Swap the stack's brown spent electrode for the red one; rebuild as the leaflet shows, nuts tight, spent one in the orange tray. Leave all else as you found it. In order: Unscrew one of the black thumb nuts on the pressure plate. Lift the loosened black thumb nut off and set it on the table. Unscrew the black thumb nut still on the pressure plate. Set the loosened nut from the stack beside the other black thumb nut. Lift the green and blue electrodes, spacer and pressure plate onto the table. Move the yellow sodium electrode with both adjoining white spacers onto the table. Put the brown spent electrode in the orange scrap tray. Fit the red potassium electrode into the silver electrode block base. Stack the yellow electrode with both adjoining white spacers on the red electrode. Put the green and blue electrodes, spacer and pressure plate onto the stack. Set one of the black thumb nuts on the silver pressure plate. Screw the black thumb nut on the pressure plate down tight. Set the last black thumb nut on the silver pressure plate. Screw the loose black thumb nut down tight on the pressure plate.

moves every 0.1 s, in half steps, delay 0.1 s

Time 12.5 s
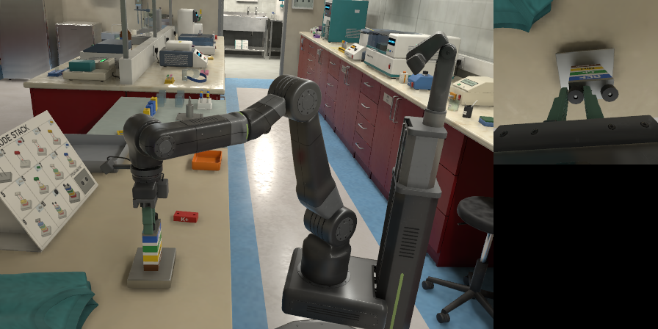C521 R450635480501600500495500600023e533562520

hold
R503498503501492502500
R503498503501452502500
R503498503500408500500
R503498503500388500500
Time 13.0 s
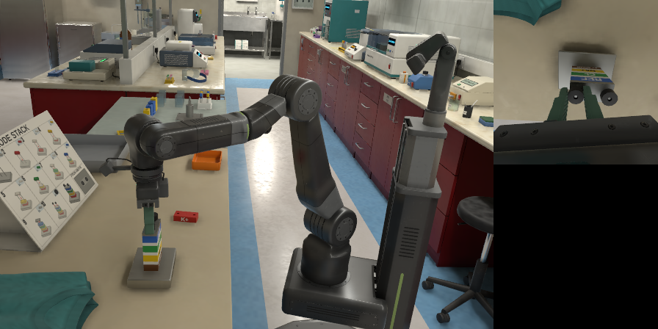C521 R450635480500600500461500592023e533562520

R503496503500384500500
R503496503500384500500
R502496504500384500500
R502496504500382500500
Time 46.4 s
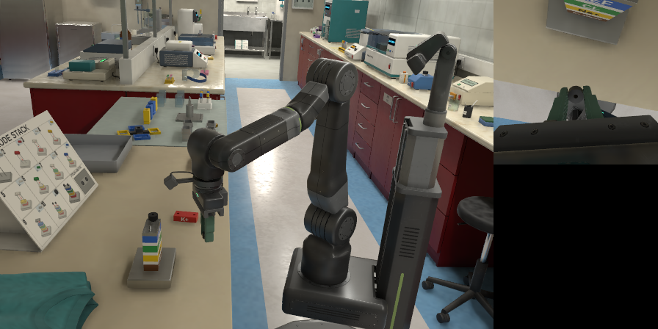C521 R483648489500600500479500598023e556554534

R500592496500536500500
R500582500
R501556502
R501532502
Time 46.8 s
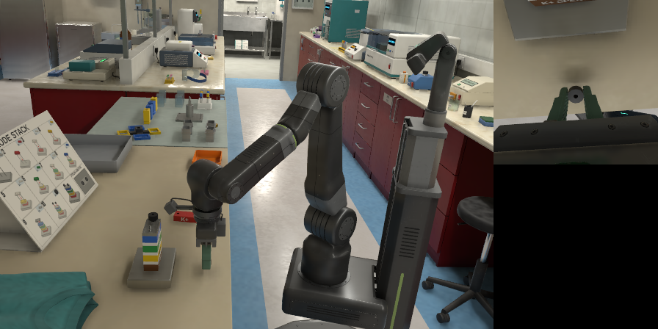C521 R483666489500600500495500600023e549556527

R501514502
hold
hold
R501500502500502500512
hold
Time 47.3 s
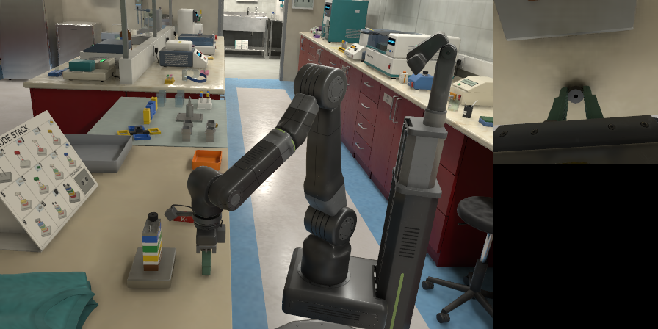C521 R483668489500600500495500600023e549556527

hold
hold
R498482501
R494452502
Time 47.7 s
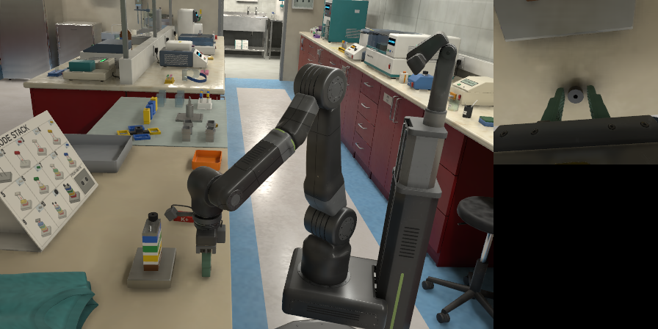C521 R483667489500600500496500600035e549556527

R481426506
R461416510
R444414512
R436414512
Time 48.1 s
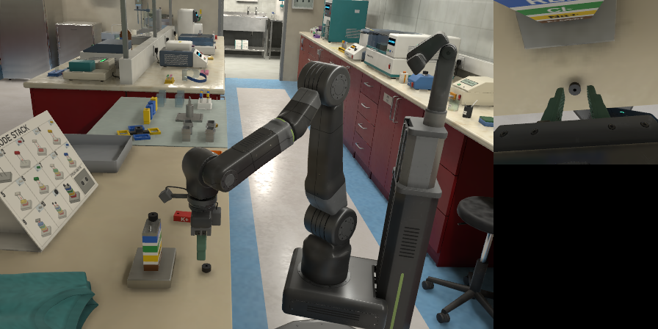C521 R476652490500600500495500600035e550555530

R432416513
R432418513
R438426513
R451438512
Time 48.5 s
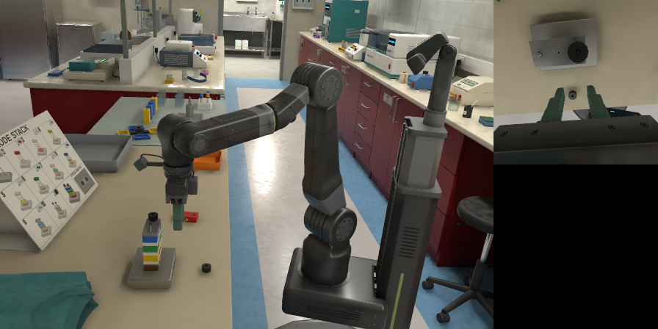C521 R462633492500600500495500600035e544557529

R467458509
R486482504
hold
hold
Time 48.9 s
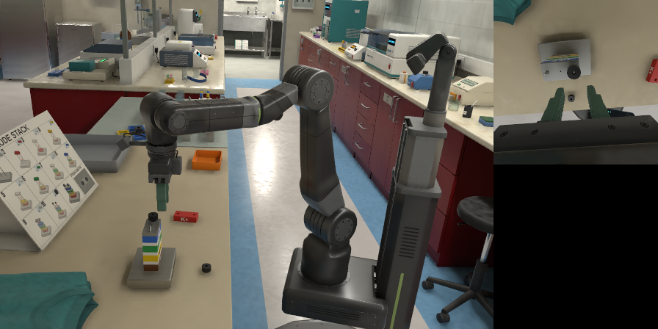C521 R456626493500600500495500600035e541558528

hold
R478514500
R459532500
R467542499
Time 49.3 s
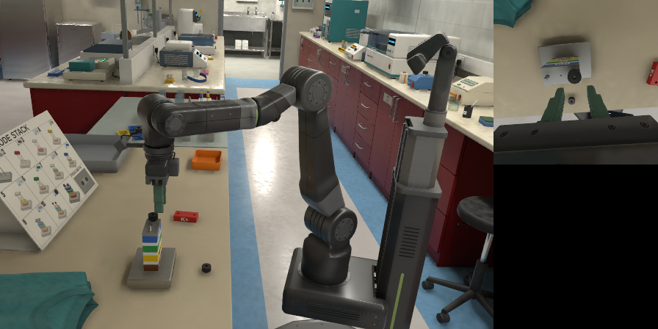C521 R451630493500600500496500600035e537559526

R489536500
R501520502
hold
hold
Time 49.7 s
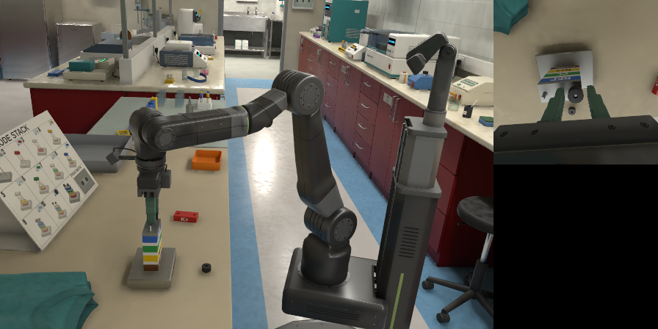C521 R449635493500600500495500600035e535560525

hold
R503500501500500500480
hold
hold
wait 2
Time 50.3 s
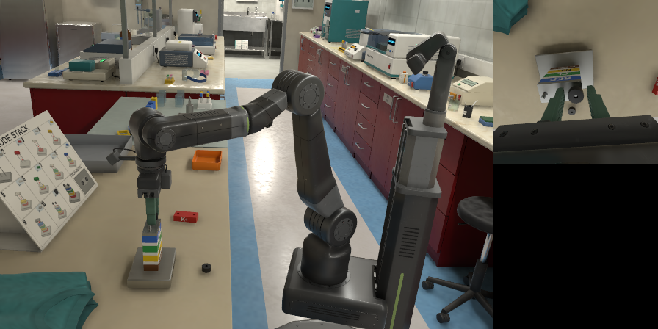C521 R450635493500600500495500600023e535560525

hold
R501498502500474500500
R501498502500428500500
R501498502500398500500
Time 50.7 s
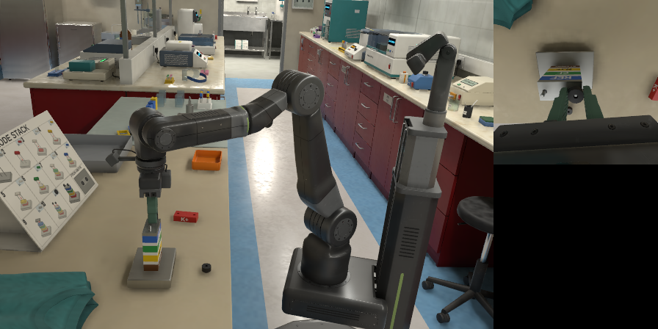C521 R450635493500600500471500596023e535560525

R501498502500388500500
R501498502500386500500
R501498502500386500500
R501498502500388500500
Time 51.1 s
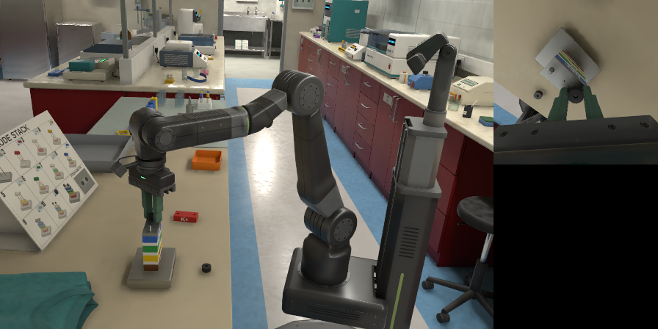C521 R450635493500600500409500541023e535560525

R501498502500388500500
R501498502500386500500
R501498502500386500500
R501498502500386500500
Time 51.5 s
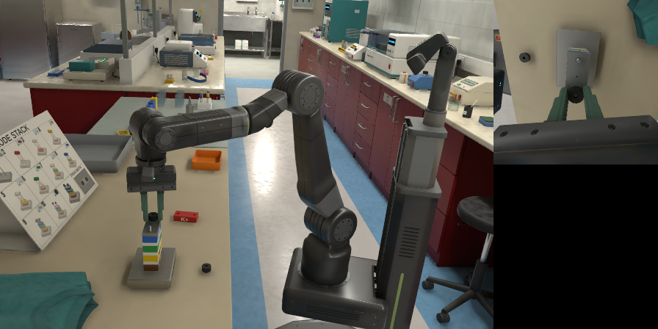C521 R450635493500600500409500459023e535560525

R501498502500386500500
R501498502500388500500
R501498502500388500500
R501496502500386500500
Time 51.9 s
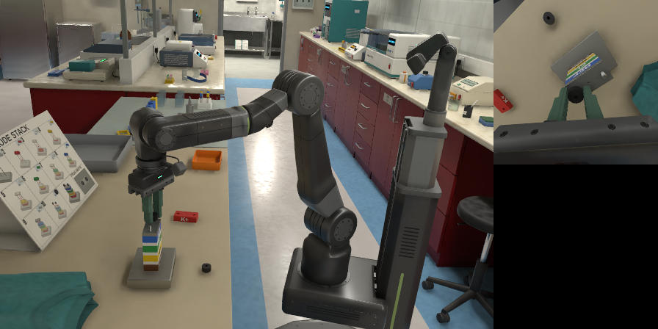C521 R450635493500600500471500404023e535560525

R501496502500386500500
R501496502500412500500
R501498502500458500500
hold
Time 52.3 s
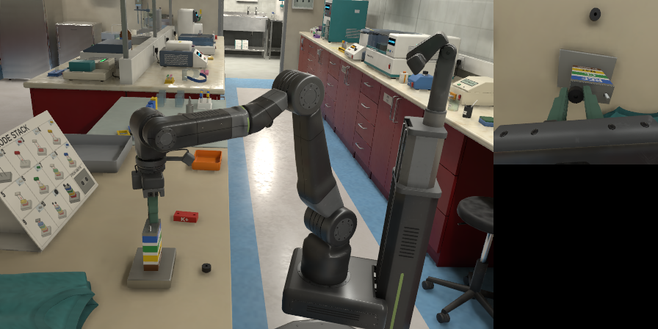C521 R450635493500600500531500405023e535560525

hold
R501498502500500500510
R501498502500500500509
hold
hold
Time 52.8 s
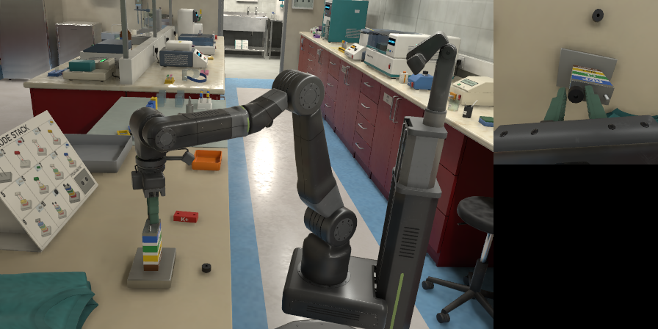C521 R449635493500600500532500405033e535560525

R503498501500508500500
R503498501500550500500
R503498503500594500500
R502498504500614500500
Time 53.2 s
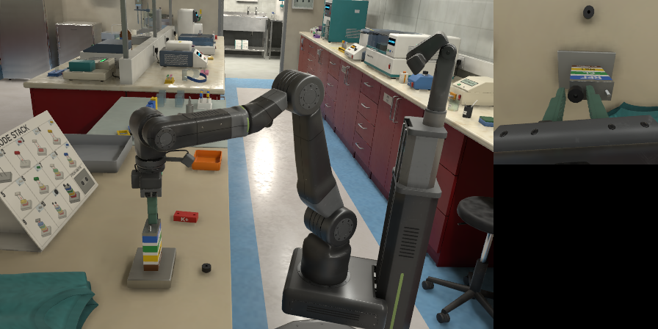C521 R450635493500600500496500400032e535560525

R501498502500616500500
R503498501500616500500
R503498501500618500500
R503498501500618500500
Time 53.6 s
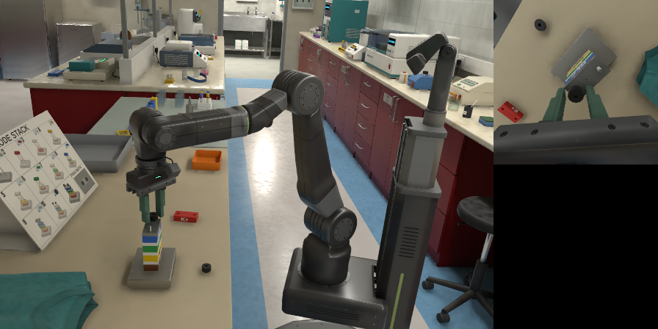C521 R450635493500600500420500440032e535560525

R501500502500618500500
R501500502500616500500
R501498502500616500500
R503498501500618500500
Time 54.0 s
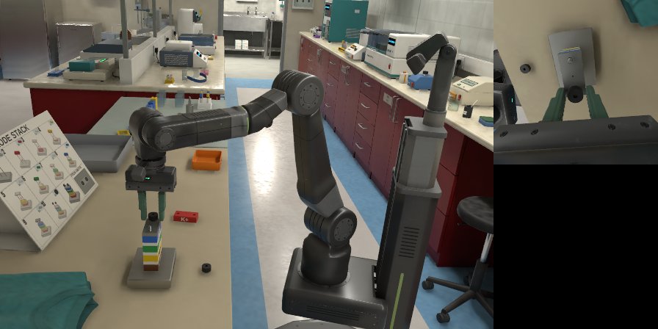C521 R449635493500600500403500523032e535560525

R503498501500618500500
R503498501500618500500
R501498502500616500500
R501498502500616500500
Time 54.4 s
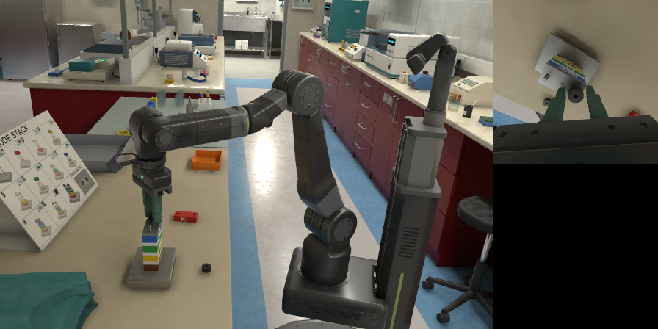C521 R450635493500600500456500590032e535560525

R503498501498618501500
R503498501498618501500
R503498503500618500500
R502500504500618500500
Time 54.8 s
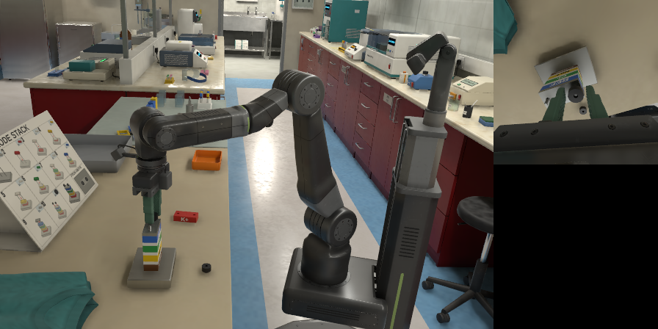C521 R450635493500600500543500590032e535560525

R501500502500616500500
R501498502500616500500
R503498501500618500500
R503498501498618501500
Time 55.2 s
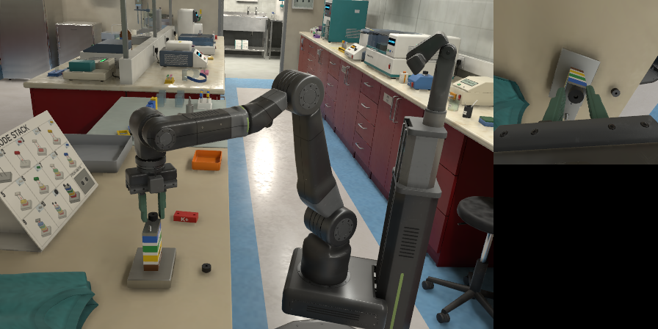C521 R450635493500600500597500524032e535560525

R503498501498616501500
R501498502500616500500
R501498502500610500500
R503498501500568500500
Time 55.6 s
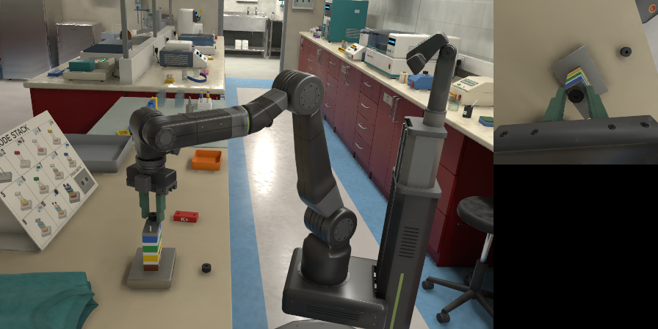C521 R449635493500600500582500442032e535560525

R503498501500524500500
hold
hold
R502498504500500500487
hold
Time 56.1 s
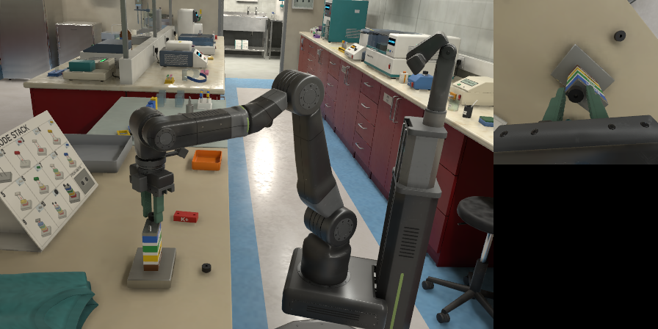C521 R450635493500600500575500434032e535560525

R503498501
hold
R501498502500492500500
R501498502500450500495
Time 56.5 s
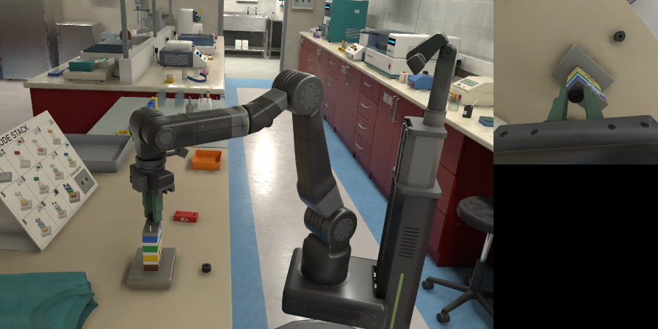C521 R450635493500600500575500434023e535560525

R501498502498406501500
R501498502498386501500
R501498502500384500500
R501498502501384502500
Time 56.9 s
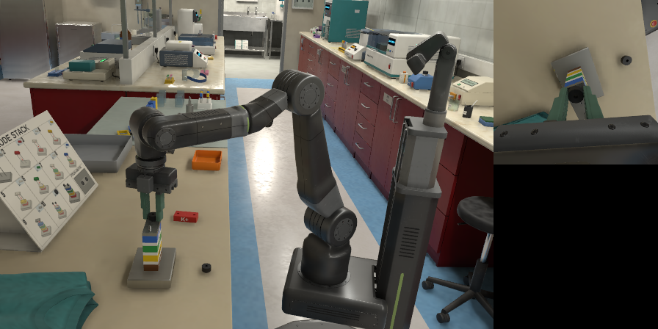C521 R450635493500600500600500497023e535560525

R501498502500382500500
R503498501500382500500
R503498501500382500500
R503498501500382500500
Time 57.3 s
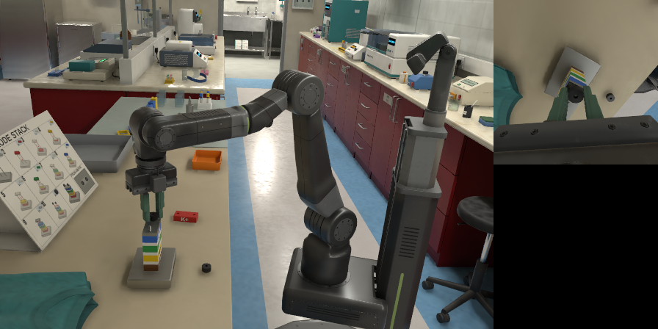C521 R450635493500600500566500576023e535560525

R503498501500384500500
R503498501500384500500
R503498501500382500500
R503498503500382500500
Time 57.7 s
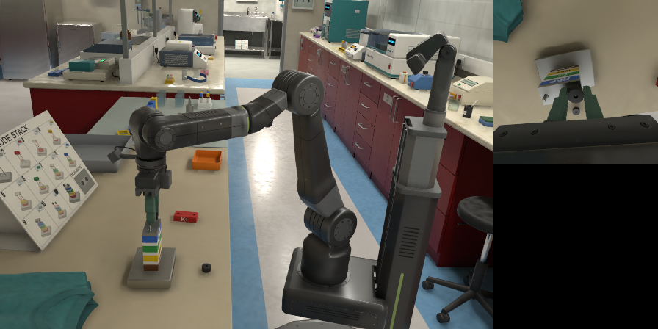C521 R449635493500600500483500599023e535560525

R503498503500382500500
R503498503500382500500
R502498504500382500500
R502498504500384500500
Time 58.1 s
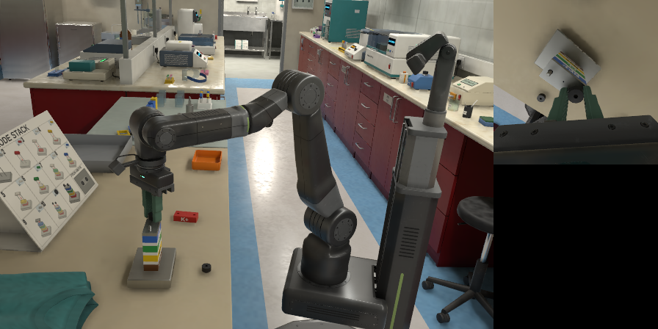C521 R450635493500600500413500549023e535560525

R502498504500384500500
R502498504500382500500
R502498504500382500500
R502498504500384500500
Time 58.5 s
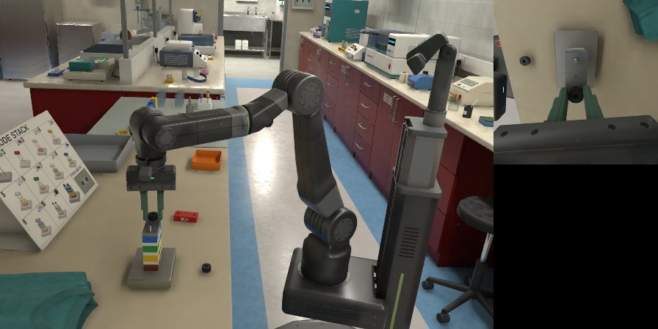C521 R450635493500600500407500464023e535560525

R502498504500384500500
R501498502500382500500
R501498502500382500500
R501498502501382502500
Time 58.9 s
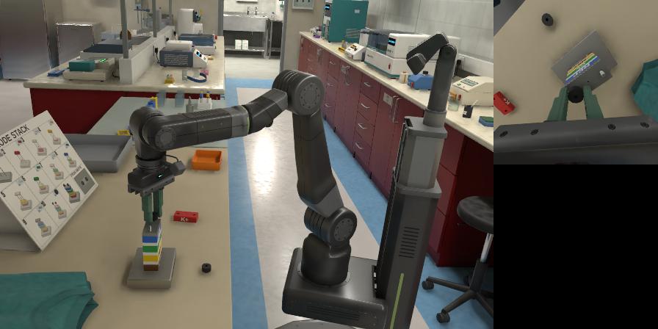C521 R450635493500600500469500405023e535560525

R501498502501390502500
R501498502500432500500
R501498502500476500500
hold
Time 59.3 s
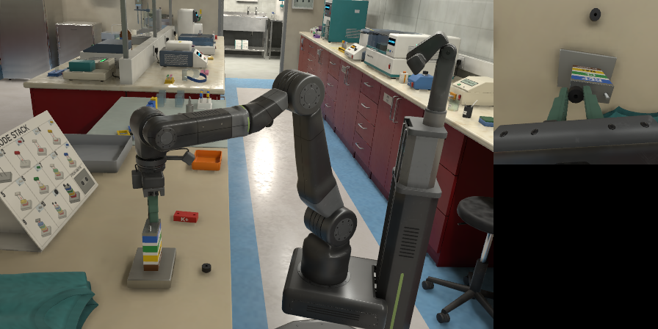C521 R450635493500600500531500405023e535560525

hold
R501498502500500500510
R501498502500500500509
hold
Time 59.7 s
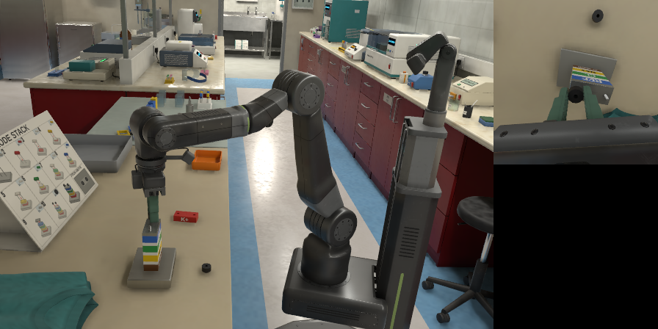C521 R450635493500600500532500405033e535560525

hold
R503498501500508500500
R503498501500550500500
R501498502498594501500
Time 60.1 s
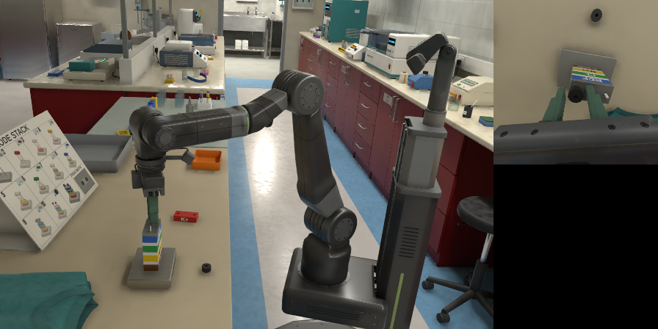C521 R450634493500600500517500401032e535560525

R501500502498614501500
R503498503500616500500
R503498501500616500500
R501498502500618500500
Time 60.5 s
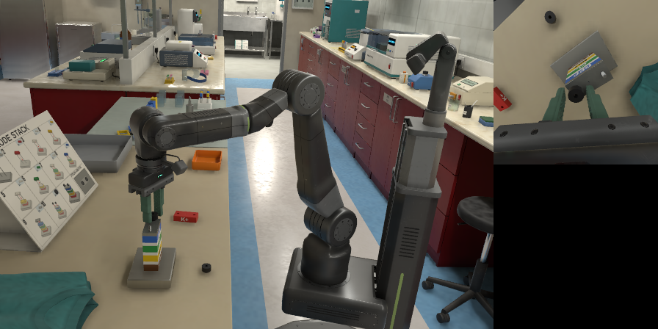C521 R450634493500600500436500423032e535560526

R501500502500618500500
R503498501500618500500
R503498501500618500500
R503498501500616500500
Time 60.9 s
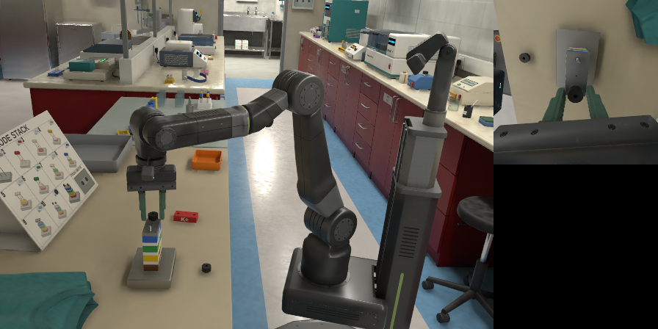C521 R450634493500600500400500502032e535560525

R501500502500616500500
R501498502498618501500
R502498504498618501500
R503498503499616498500
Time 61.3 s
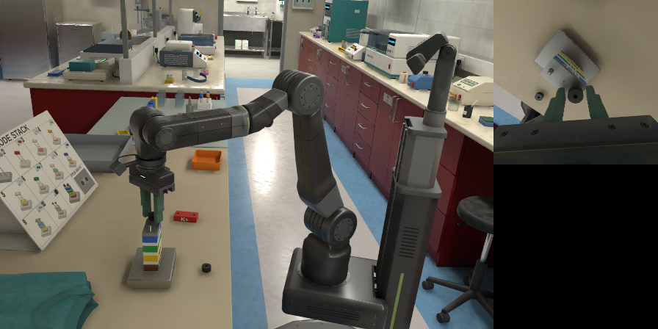C521 R449635493499600500438500579032e535560526

R503498501499616498500
R501498502500618500500
R501498502500618500500
R503498501498618501500
